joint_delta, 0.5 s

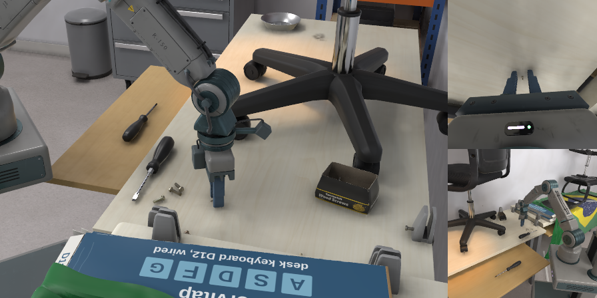R joints 51 42 0 93 0 44 -32, 414 -430 762, 1 0 -100, -33 -94 0, 22. Torso joints 398. Camera -18 -1201 1411, 43 74 -52, 87 -50 1

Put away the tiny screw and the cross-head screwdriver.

R499492500494500514501478
